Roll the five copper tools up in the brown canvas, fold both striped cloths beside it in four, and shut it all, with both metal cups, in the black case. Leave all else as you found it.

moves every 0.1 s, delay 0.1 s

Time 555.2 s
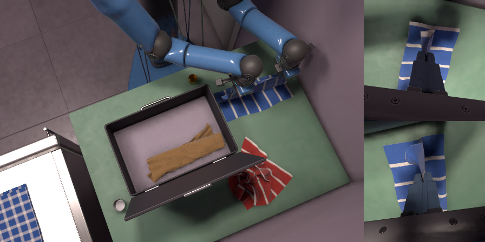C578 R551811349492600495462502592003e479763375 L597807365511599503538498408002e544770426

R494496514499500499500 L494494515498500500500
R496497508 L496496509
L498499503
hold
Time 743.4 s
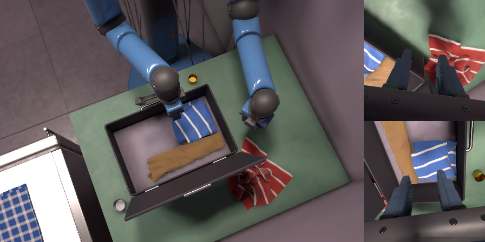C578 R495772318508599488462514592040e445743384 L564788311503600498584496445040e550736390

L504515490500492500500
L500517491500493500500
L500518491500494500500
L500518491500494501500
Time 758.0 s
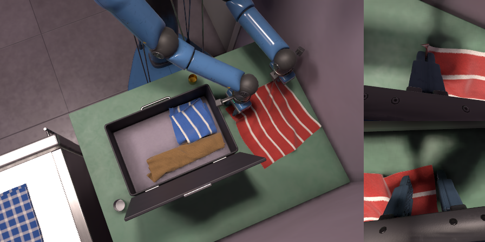C578 R552833336491599491447503585040e487748368 L601826367520598508554496416002e543760427

R502502497 L500500500
R502502497500501500491
R502502496
R501502497499500500496
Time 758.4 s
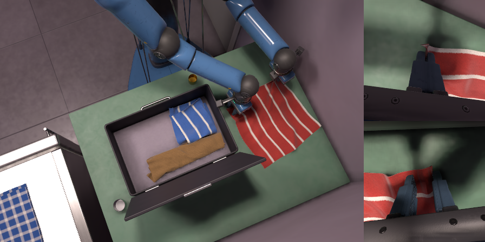C578 R553833335491599491448503585027e488747368 L601826367520598508554496416002e543760427

R500502498
R500502498500500500495
R500502498
R500502498500500500496
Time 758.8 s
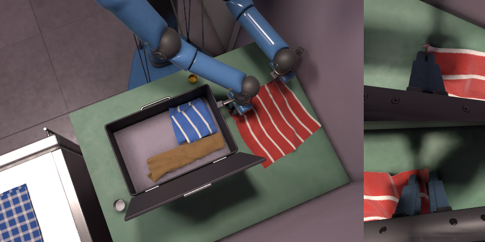C578 R554833334492599491448504585018e489747367 L601826367520598508554496416002e543760427

R501502497
R500502498500500501493
R501502497500500501493
R501502497
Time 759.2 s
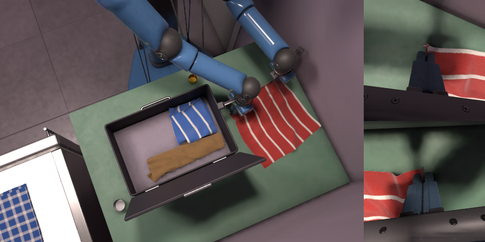C578 R554833333492599490448504585005e490746366 L601826367520598508554496416002e543760427

hold
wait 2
R499501500
R497497502
R496492504500501500500
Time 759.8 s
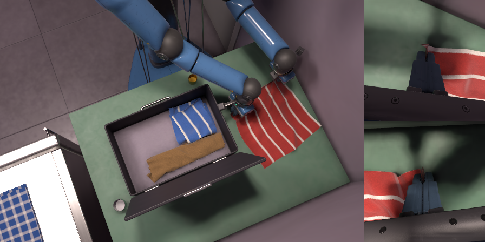C578 R554832333491599490448504585004e490746366 L601826367520598508554496416002e543760427

R496488505500501500495
R495488506500501500500
R494491507500502500500
R493492508500502500500
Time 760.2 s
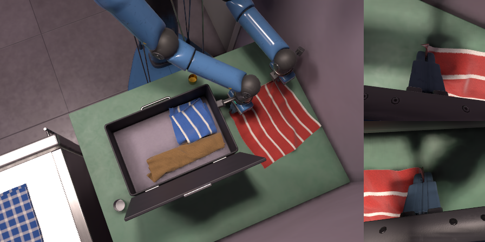C578 R552828335492599491449504586003e485749369 L601826367520598508554496416002e543760427

R493493508500502501500
R494494507501502501500
R497496504
R499499502500501500500
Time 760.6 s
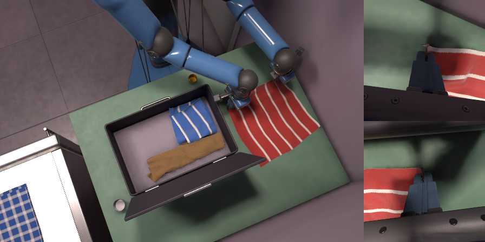C578 R550825338491599491452503588003e482751371 L601826367520598508554496416002e543760427

hold
hold
hold
R497497505 L499497503500501500500
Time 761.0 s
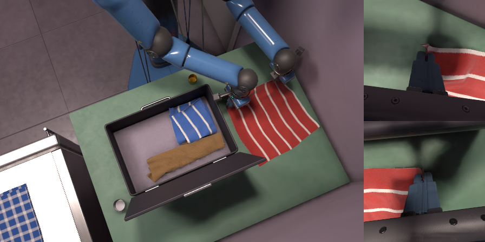C578 R550825339491599491452503588003e482751371 L601826367520598508554496416002e543760427

R494495510500501500500 L498495506500503500500
R492495513500502500500 L497494508500503500500
R493495513500502500500 L497493508500503500500
R493495513 L498493507500503500500
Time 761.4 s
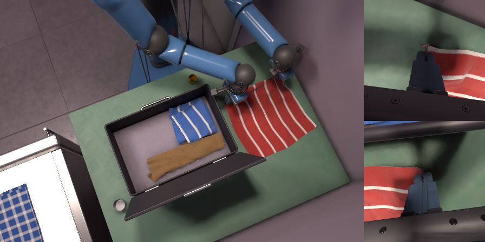C578 R547823344491599491454503589003e477753374 L600823370520598507550496414002e541760430

R493494513500502500500 L498494507500503500500
R493490513 L498490508500504500500
R494486513500502500500 L498485509500504500500
R493485514500503500500 L497484510500504500500
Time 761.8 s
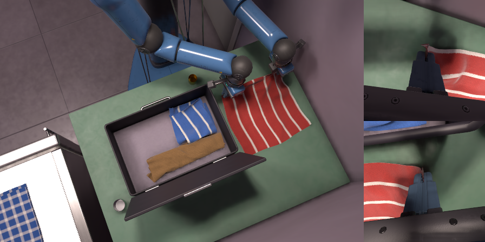C578 R544818349491599491456504590003e473755377 L599819374520598506545496411002e538759433

R493485513 L497484509501504500500
R495484507501502501500 L499482506501504500500
R498482501501503501500 L501481502500503500500
R500481499500503501500 L502481499500502500500
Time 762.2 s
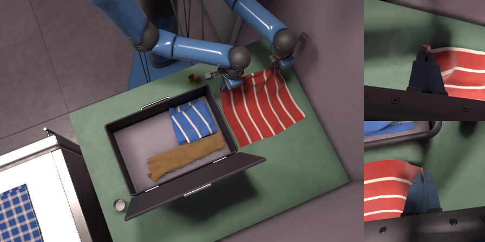C578 R542811353491599492460503592003e471756378 L598811376520598505540496408002e536759435

R500481498 L502481499500502499500
R501481496500501500500 L503481497
R501480495 L503481495
R501480494 L503481494
